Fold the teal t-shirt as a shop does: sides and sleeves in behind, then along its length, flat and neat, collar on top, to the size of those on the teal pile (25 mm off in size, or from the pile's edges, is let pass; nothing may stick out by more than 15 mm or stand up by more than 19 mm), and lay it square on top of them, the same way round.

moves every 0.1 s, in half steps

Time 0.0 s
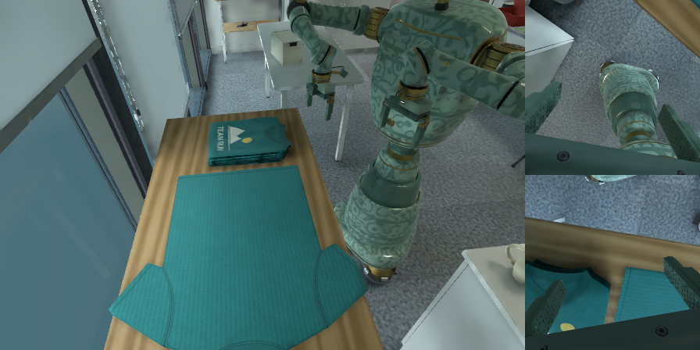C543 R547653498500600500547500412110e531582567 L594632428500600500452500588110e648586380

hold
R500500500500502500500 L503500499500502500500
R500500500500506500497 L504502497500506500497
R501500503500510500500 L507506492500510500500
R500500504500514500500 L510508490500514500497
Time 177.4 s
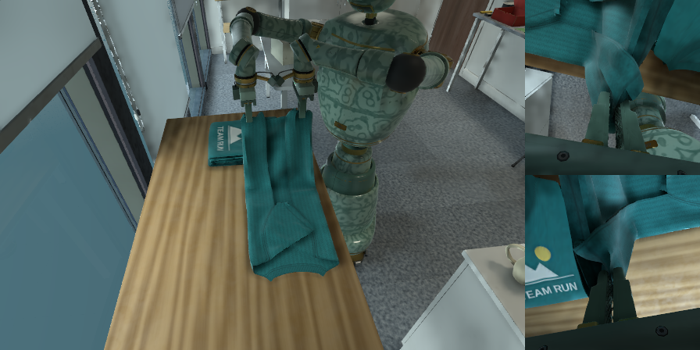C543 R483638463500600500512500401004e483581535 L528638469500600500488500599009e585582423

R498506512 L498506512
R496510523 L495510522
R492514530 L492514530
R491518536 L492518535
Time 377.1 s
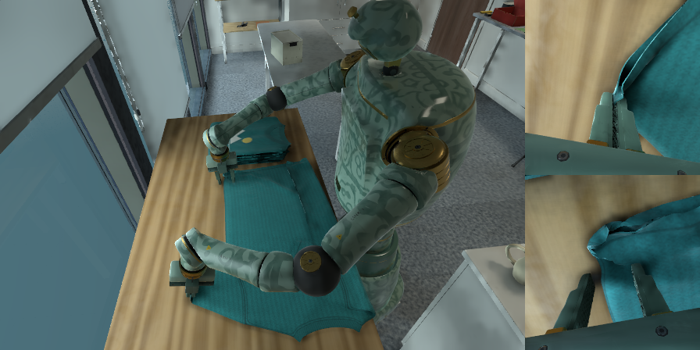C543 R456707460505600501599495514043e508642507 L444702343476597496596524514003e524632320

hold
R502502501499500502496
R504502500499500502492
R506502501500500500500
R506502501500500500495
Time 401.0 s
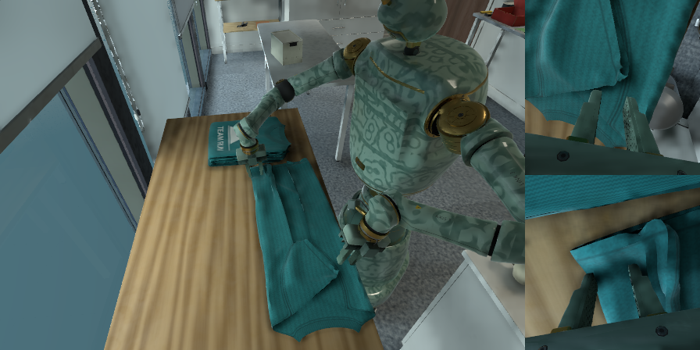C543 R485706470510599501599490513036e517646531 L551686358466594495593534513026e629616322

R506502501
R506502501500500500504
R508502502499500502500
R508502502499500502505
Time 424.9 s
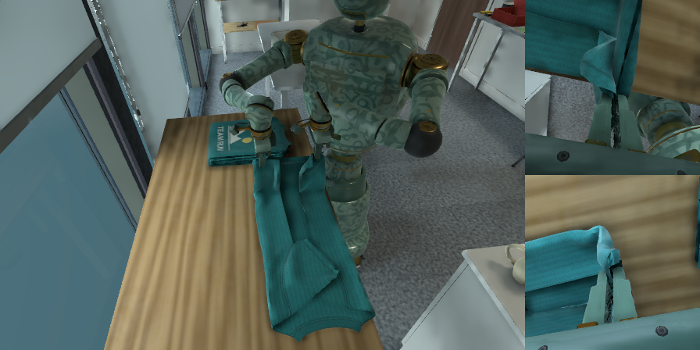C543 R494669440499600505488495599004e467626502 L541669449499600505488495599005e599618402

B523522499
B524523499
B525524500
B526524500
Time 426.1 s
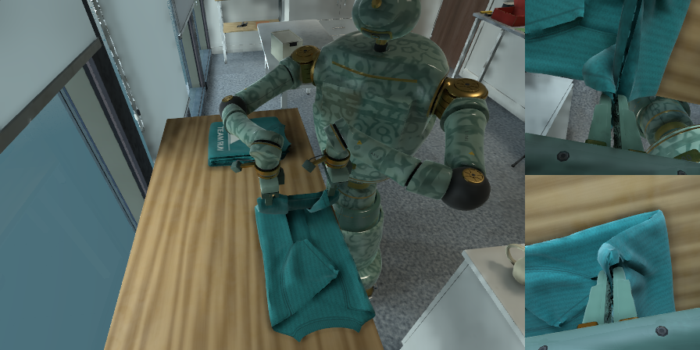C543 R499669396499600505488495599004e472626458 L547669405499600505488495599005e605618358

B524522499
B522521500
B521520500
B520519500
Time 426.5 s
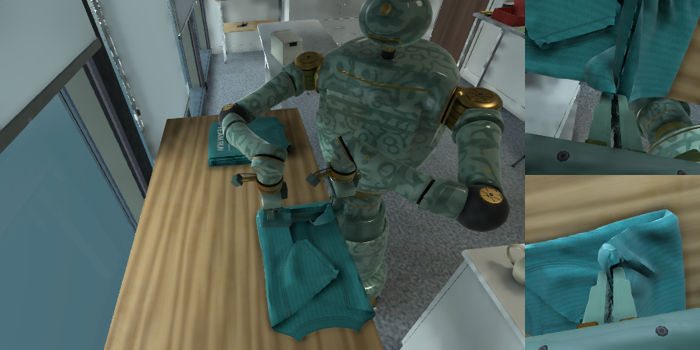C543 R500669384499600505488495599004e474626445 L548669393499600505488495599005e606619345

B519518500
B517516500
B515514500
B513512500
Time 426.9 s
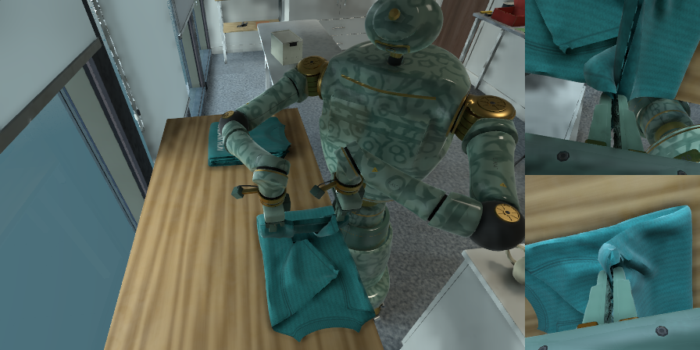C543 R502669372499600505488495599004e475626435 L549669381499600505488495599005e607619335

B511511500
B510509500
B508507500
B505505500
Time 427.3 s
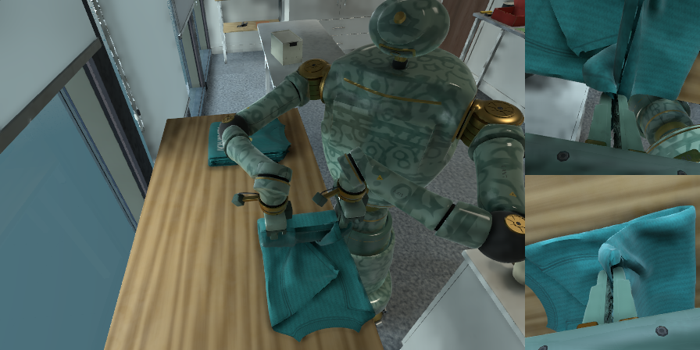C543 R502669367499600505488495599004e475626429 L550669376499600505488495599005e608619329

B503503500
hold
hold
hold
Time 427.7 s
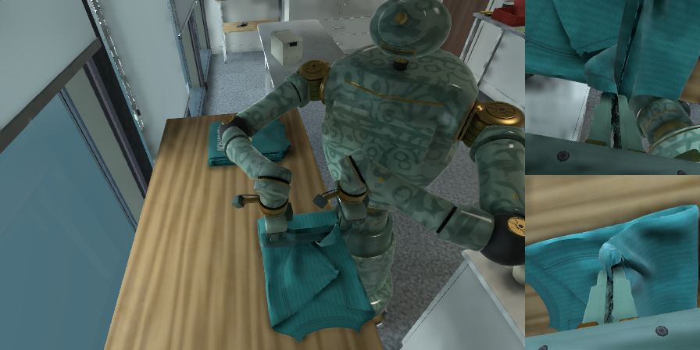C543 R503669366499600505488495599004e476626428 L550669375499600505488495599005e608619328

hold
hold
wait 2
B502502500
B507507501
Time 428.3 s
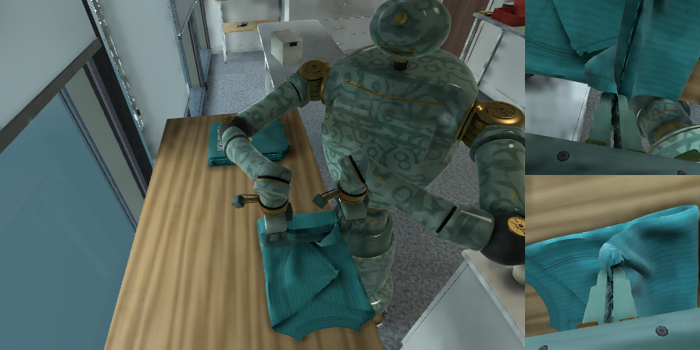C543 R503669365499600505488495599004e476626428 L550668374499600505488495599005e608619327

B513512501
B516515501
B517515501
B514513501
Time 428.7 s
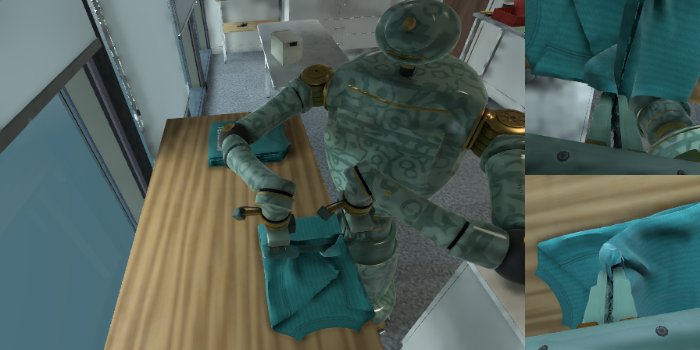C543 R504669355499600505487495599004e477626419 L552669365499600505488495599005e609619319

B509508501
hold
hold
hold
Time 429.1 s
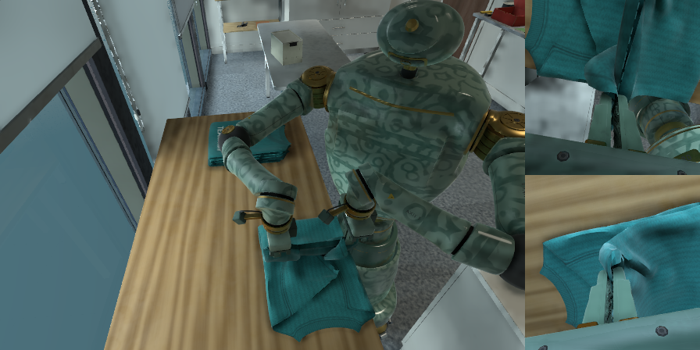C543 R504669354499600505487495599004e477626416 L552668363499600505487495599005e610619316

hold
hold
hold
hold
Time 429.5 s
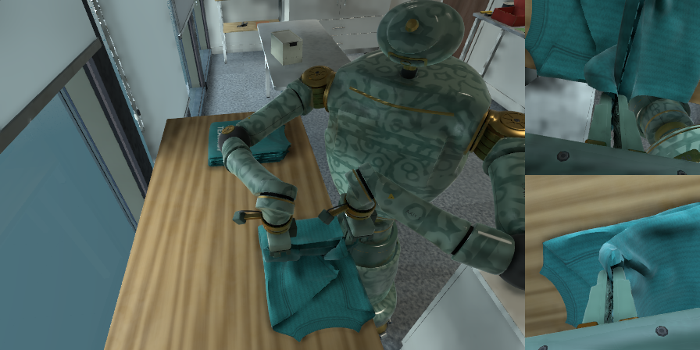C543 R504669354499600505487495599004e477626416 L552669363499600505487495599005e610619316

hold
R502508497502500501500 L503508495502500501500
R504518493504500500500 L504518489503500499500
R505522491 L506522485504500500500
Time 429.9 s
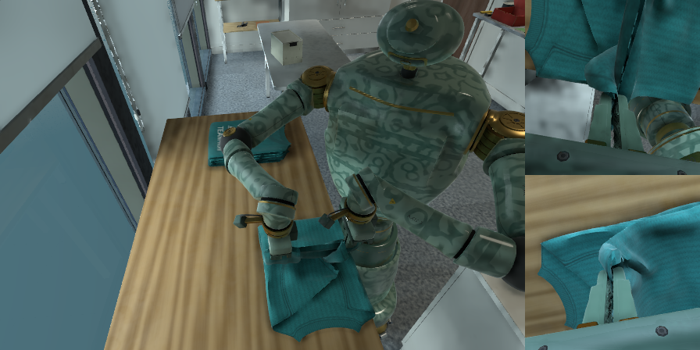C543 R505672353499600507487493599004e478627415 L552671361500600506487494599005e611620316

R502520492503500502500 L505522487504500500500
R504520493503500502500 L504520489504500500500
R504520493 L505520487503500502500
R504520493503500499500 L505522487503500502500
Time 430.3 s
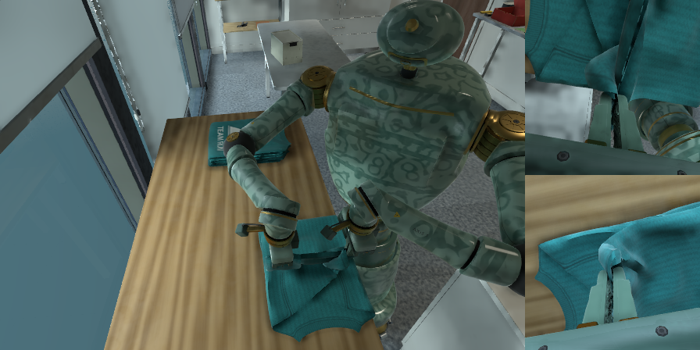C543 R505676351499600509487491599004e480629413 L553675359499600509487491599005e615625316

R505520491504500500500 L505522487504500500500
R505522491 L505522487504500500500
R502522492503500502500 L505520487504500500500
R502520492504500500500 L505520487
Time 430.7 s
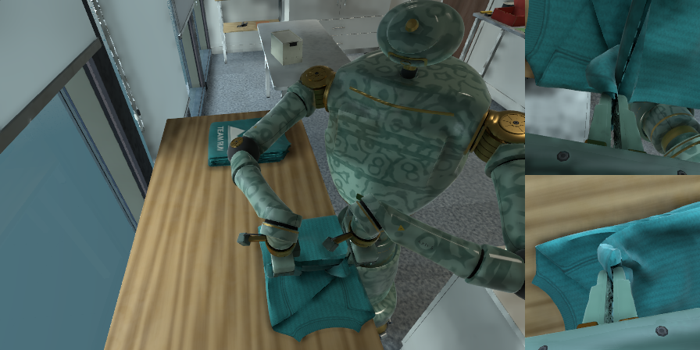C543 R506680349498599512487488598004e483632411 L554680356499599513488487598005e619629316

R504520493504500500500 L505520487503500499500
R504520493503500502500 L505522487504500500500
R504520493503500502500 L505522487503500502500
R502520492504500500500 L504520489503500502500
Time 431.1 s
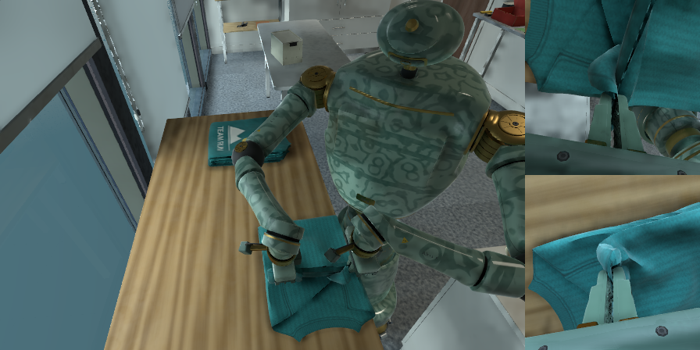C543 R507685347498599516487484598004e487634408 L555685352498599515488485598005e623633316

R502518492504500500500 L503518490504500500500e515524506
R502518492503500502500 L502518492504500500500e512522507
R504518493503500502500 L504520493504500500500
R502518492504500500500 L504520493504500500500
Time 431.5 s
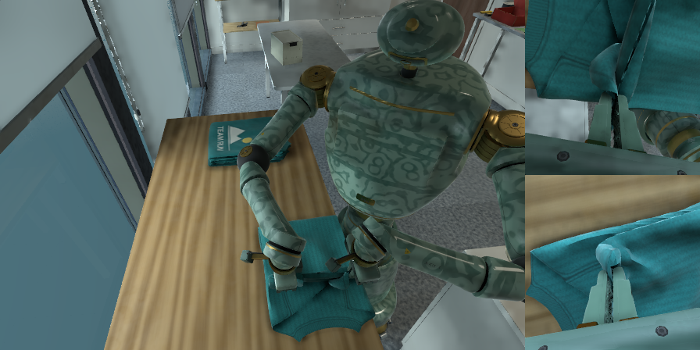C543 R507690345497598519488481597004e490635405 L555689350498598519488481597005e625637317

R502518492504500500500 L503518490504500500500
R501518494503500502500 L503518490504500500500
R501518494503500502500 L502518492503500502500
R502518492504500500500 L504518493505500503500
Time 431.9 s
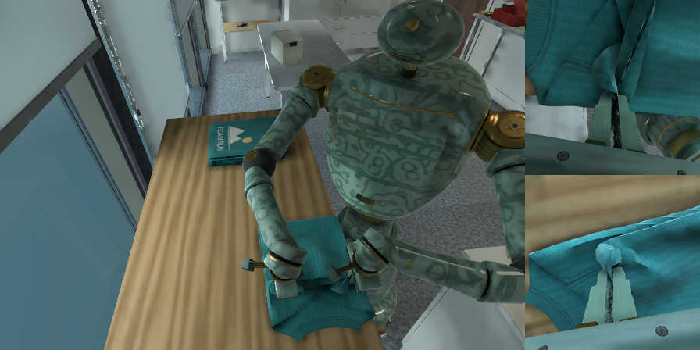C543 R507694344497598522488478597004e494637403 L555693348497597522488478597005e627640318

R502518492504500500500 L505518491504500500500
R502518492503500502500 L503518490504500500500
R502518492503500502500 L502520492504500500500
R502518492506500501500 L504520493504500500500
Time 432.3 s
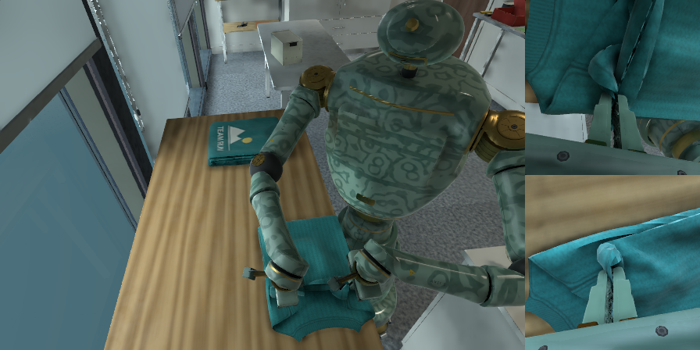C543 R508698342497597525488475596004e499638400 L556698346497597526488474596005e629642319

R504516493 L504516493504500500500
R502510497502500501500 L503510495
hold
hold
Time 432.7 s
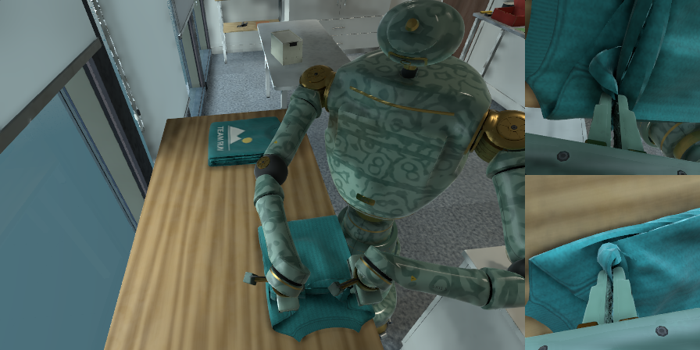C543 R508700341497596527488473596004e502638398 L556699345497596527488472595005e630644320

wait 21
R499500502502500501500
hold
hold
hold
hold
hold
hold
hold
hold
hold
hold
hold
hold
hold
hold
hold
hold
R502498501
hold
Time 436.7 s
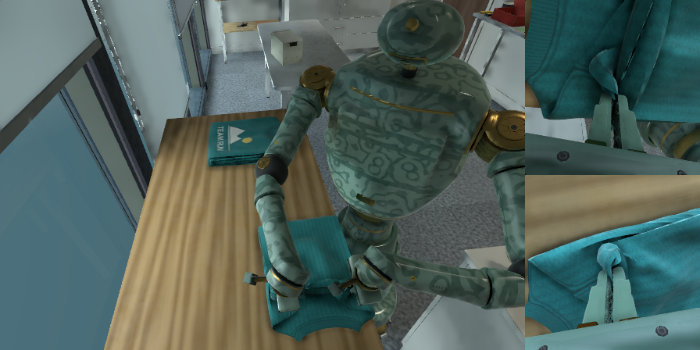C543 R508700341496596527488472595004e503638398 L556699345497596527488473595005e630644320

hold
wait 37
R499502497 L501502498
R500504496498500499500 L500504496
R500506491 L502506492
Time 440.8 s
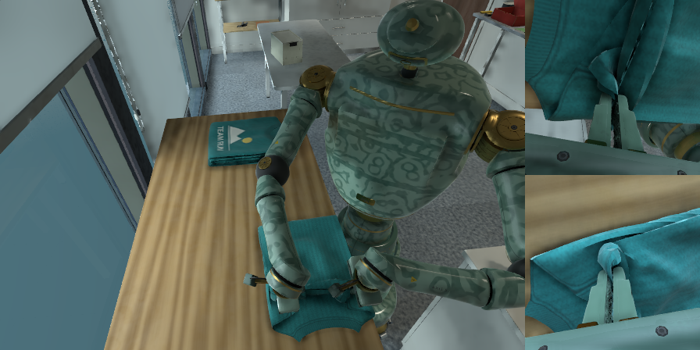C543 R508700341497596527488473595004e503638397 L556700345497596527488473595005e630644320

R501506489497500501500 L503508490
R502508488497500501500 L504510489
R501508489496500500500 L504510489
R500506491 L503508490
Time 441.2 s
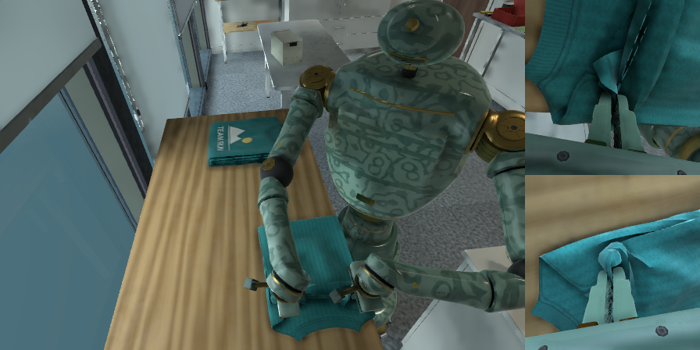C543 R508702338497597524488475596004e506638396 L557702342497596527488472595006e631645320

R499504493 L502506492
R500502496
hold
R500500500
hold
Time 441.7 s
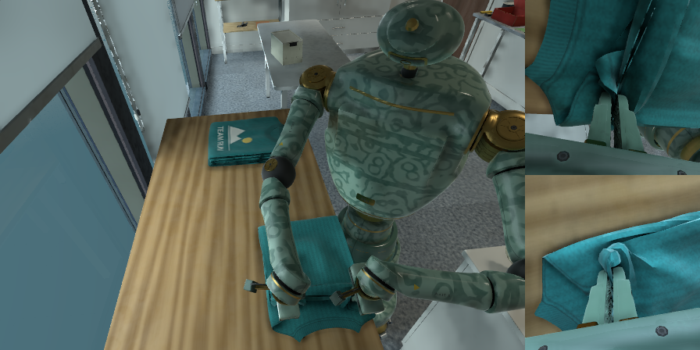C543 R508703337497597524488475596004e508637395 L557703341497596527488472595006e631645320

hold
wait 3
R500498500498500499510 L501500498500500500509
R500498496 L502498497
R501496494500500500505 L501496494500500500506
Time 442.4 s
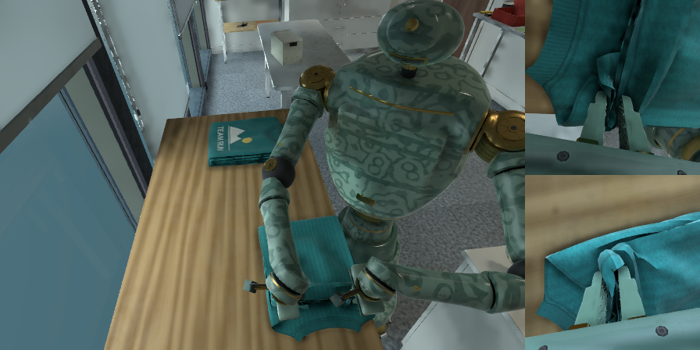C543 R508703336497597524488476596019e507637395 L557703341497596527488472595019e631645320

R502494492 L501496494
R501494494497500501504 L501496494497500501504
R501496494 L500496496
R500494496496500500500 L500494496496500500500
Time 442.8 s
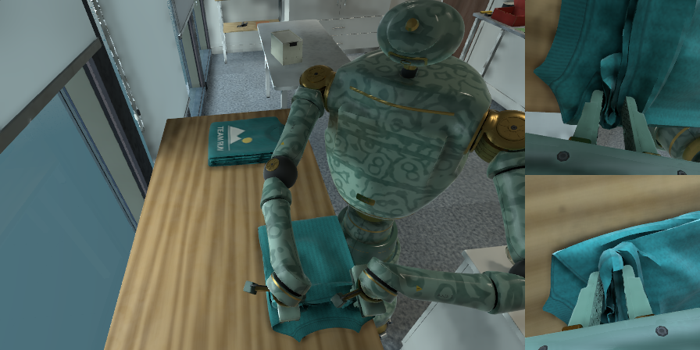C543 R508702335497597523488477597023e509636394 L557702339496596526488474596023e632644320

R503490495494500499500 L503490495494500499500
R502484497492500498500 L503484495489500499500
R500482496492500498500 L500480496489500499500
R500480496491500500500 L499480497489500499500
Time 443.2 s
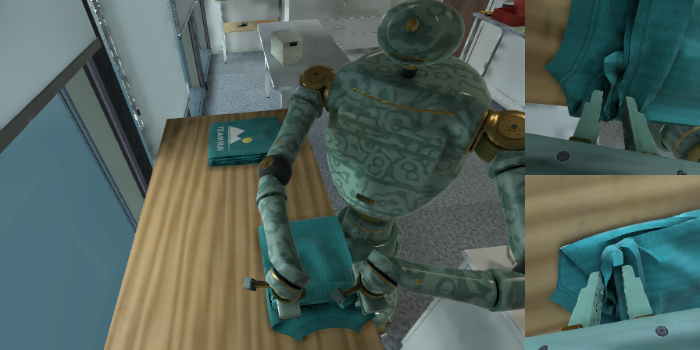C543 R509699334498599517488483598023e505637396 L557699338497598519488480597023e631642319

R501476503489500499500 L499476502488500498500
R503470511488500498500 L495470509485500498500
R502468517488500498500 L492468514485500498500
R502468517489500499500 L492466514486500497500
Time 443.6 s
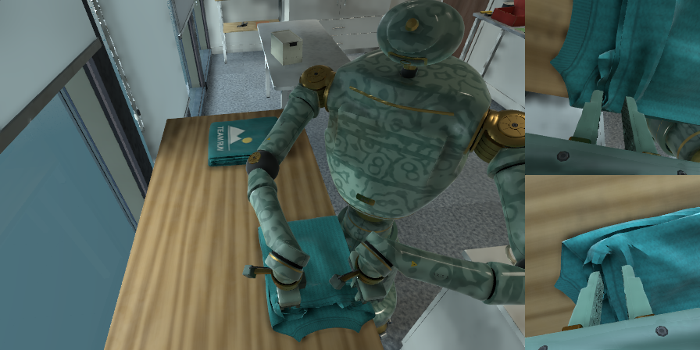C543 R509693336499600508487492599023e497637401 L556693340498600509487491599023e628638317

R503468520488500498500 L492466518486500497500
R504464525486500497497 L488464525485500498497
R503464531486500497500 L486464529485500498500
R502466529486500497500 L487466527485500498500
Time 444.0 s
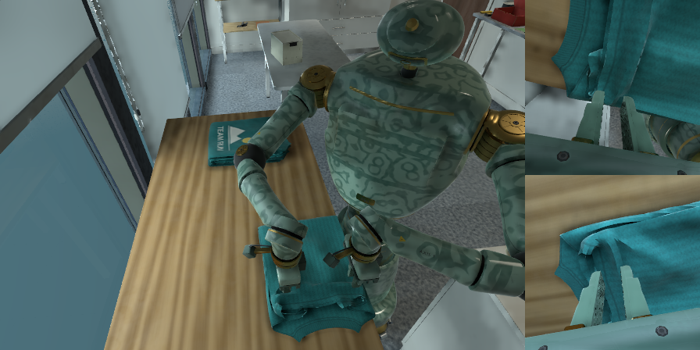C543 R509685341500600497487503599020e487637409 L554685345500600498487502599020e621631316

R501480519 L493478517489500499500
R502492508
R502500501500500500500
hold
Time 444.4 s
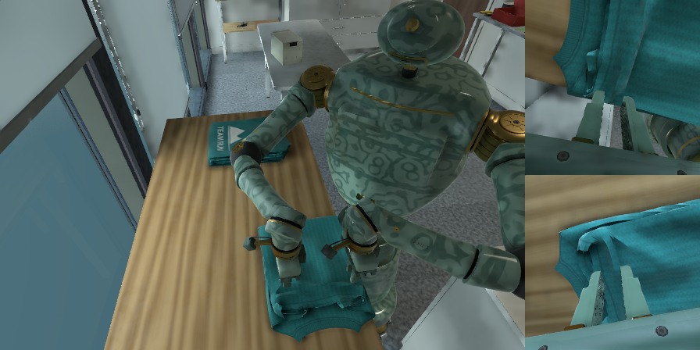C543 R510684342501600495487505599020e484637412 L553684346500600494487506599020e618629316

hold
hold
hold
R500510504497504501500 L500512509498498499500
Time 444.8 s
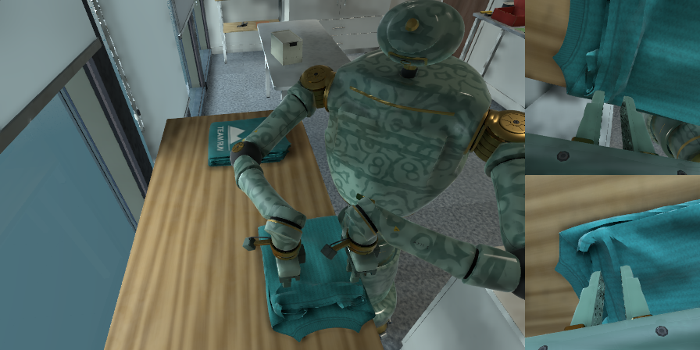C543 R510684342501600494488506599020e484637413 L553684346500600494487506599020e618629316

R498522512494508499497 L498524515494494499497e486518508
R497530517492510498500 L496528519492492498500e483522511
R498530515491510500497 L496528519492492498497
R499528513493508501500 L499528518494494499500
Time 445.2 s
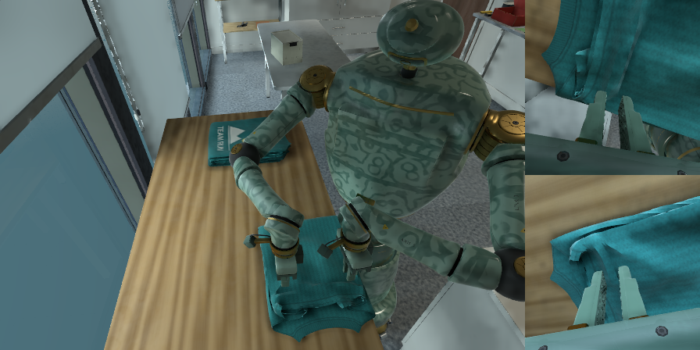C543 R509690345500599489495511599016e483642418 L553690350503599489482511598016e614632318

R498528515494508499500 L499528518493494501500
R497528514494510499500 L499528518493494501500
R498526512493510501500 L497528517494494499500
R498524508496506500500 L499524511496496500500
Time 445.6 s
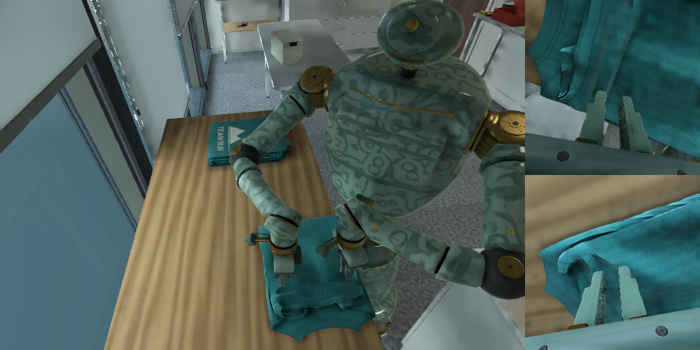C543 R508696348500599484501516599016e482646423 L552696353503599485478515596016e611635320

R501520503498502499497 L500518504498498499497
R502516501 L502516501500500500497
R502516501 L502516501500500500500
R502516501 L502516501
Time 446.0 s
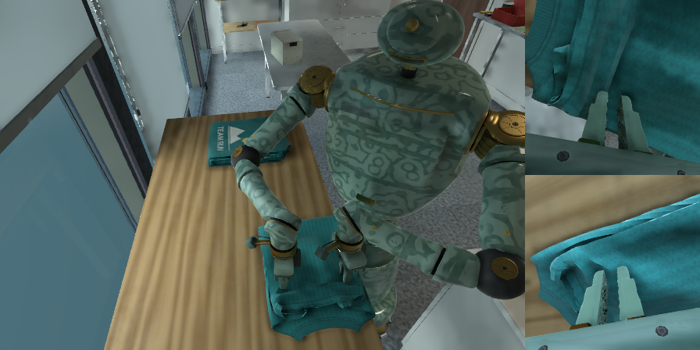C543 R508700348500599484502516599013e483649424 L552700353504599485477516596013e610638322

R502514501 L500514500
R500508500 L500510500
hold
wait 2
R502502501 L502502501
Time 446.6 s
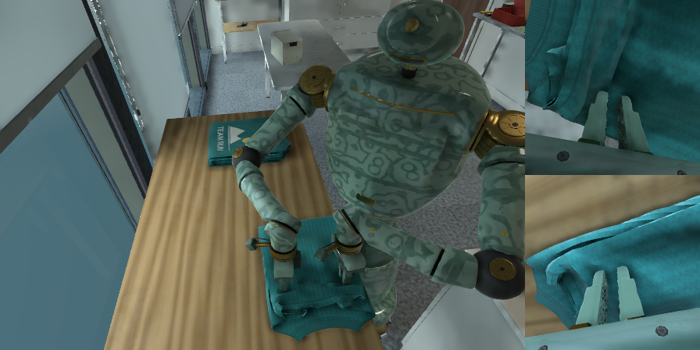C543 R508702348500599484502516599013e483650424 L552702353504599484477516596013e611639322

R500506500 L502506501
hold
hold
R502500501
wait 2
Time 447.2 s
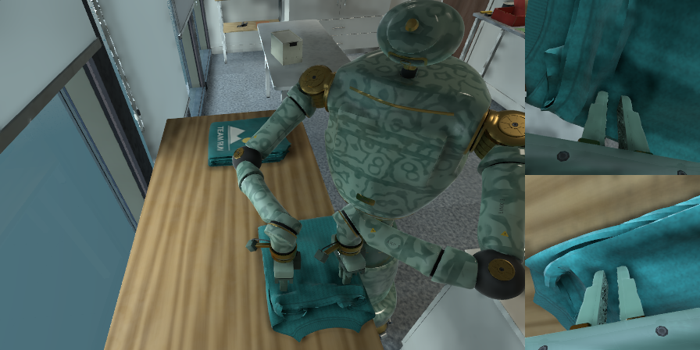C543 R509703348500599484502516599013e484650425 L552703354504599484477516596013e611640322

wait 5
L500500500
R499500502 L500502500
R499502502
Re505508503
hold
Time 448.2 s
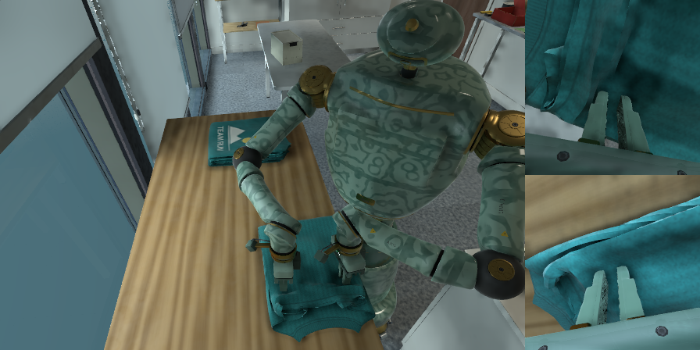C543 R508703348500599484502516599013e484651425 L552703353504599484477516596013e611640323

hold
hold
R500502500 L500504500
R502504501
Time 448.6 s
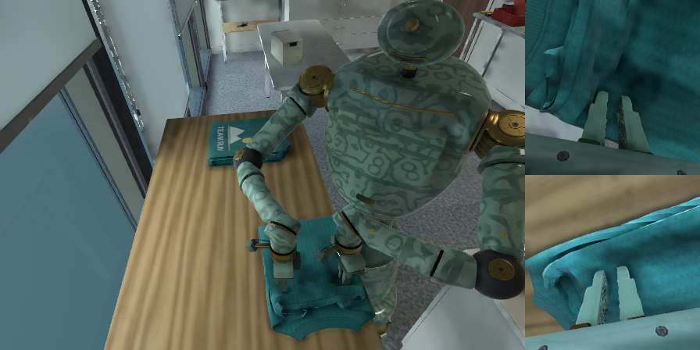C543 R508703348500599484502516599013e484651425 L552703353504599485477516596013e611640323

hold
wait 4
R500502500 L502502501
L502504501
R500502500
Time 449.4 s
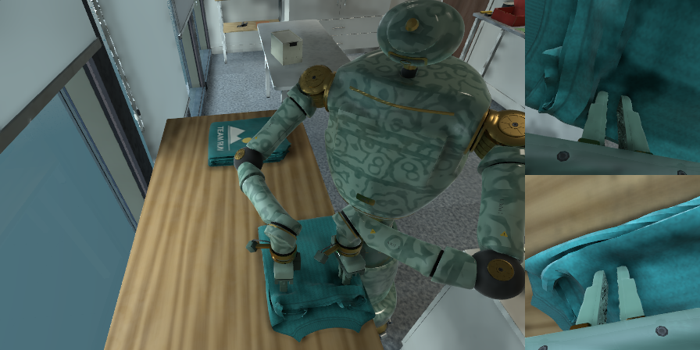C543 R508704348500599484502516599013e485652425 L552704354504599485477516596013e611641323

L500502500
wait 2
R500502500 L500504500
R500504500 L500506500
hold
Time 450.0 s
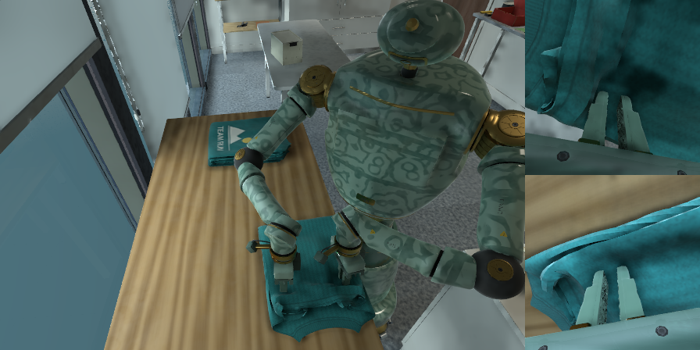C543 R508704348500599484502516599013e485652425 L552704354504599485477516596013e611641323

hold
hold
R501500498500500500505 L501504498500500500506
R500500496502500501510 L502504497502500501510
R500502496502502501500 L503504495
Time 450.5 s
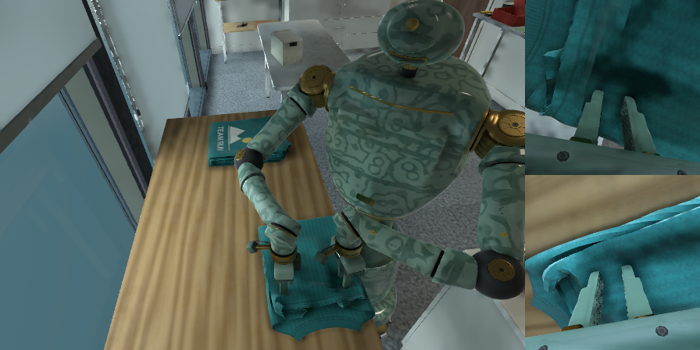C543 R508704348500599485501515599022e485652424 L552704353503599485477515596022e612641323

R500502496503502499504 L503504495503500499505
R498500495 L503504495
R499500493502502501505 L503504495500500500505
R499500493 L503504495500500500500
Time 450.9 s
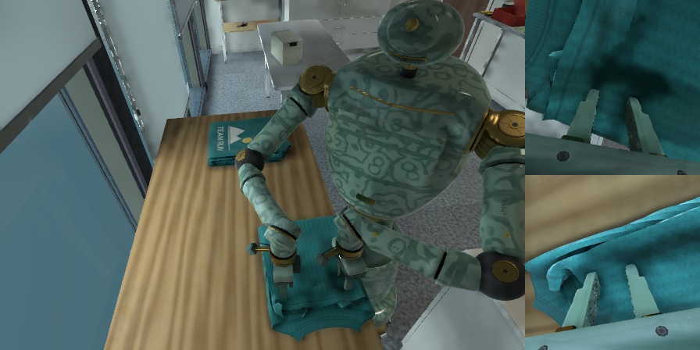C543 R508704347500599486503514599031e486651423 L553704352503599486477514596032e613641322

R500500496500502500505 L503504495500500500504
R500500496 L503504495
R500502496500502500505 L503504495501500498505
R498502495502502501500 L504504493503500499500
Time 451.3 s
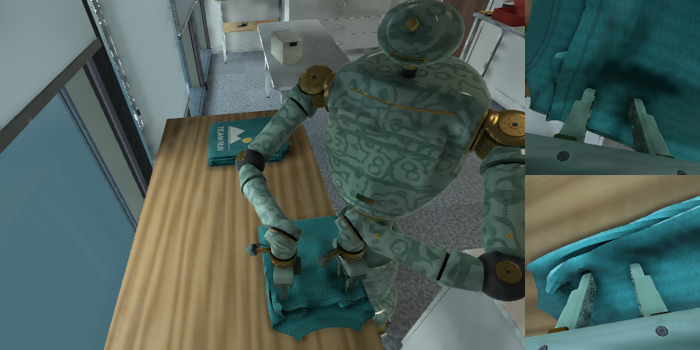C543 R508704346500599486504514599040e486651422 L553704351503599487477513596040e614641322

R498502495504502500504 L503504495502500501505
R499500493 L504504493502500501500
R500500496502502501505 L503504495503500499504
R498500495 L501504494
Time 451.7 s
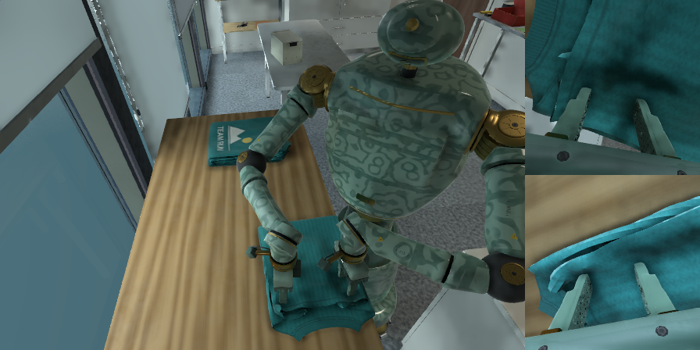C543 R508704345499599489505511599049e487650420 L553704350502599490477510597049e616641321

R498502495501502498504 L503504495500500500505
R499500493501502498500 L504504493500500500500
R499500493502502501505 L503504495500500500504
L502504492501500498500
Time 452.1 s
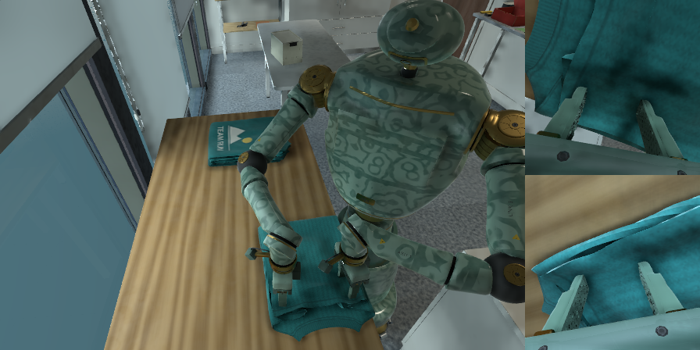C543 R508704343500600490507510599058e488650418 L553704349502600491477509597058e617641321

R500502496502502501504 L504504493501500498505
R498502495 L504504493
R498500495500502500505 L503504495500500500505
R499500493 L501504494
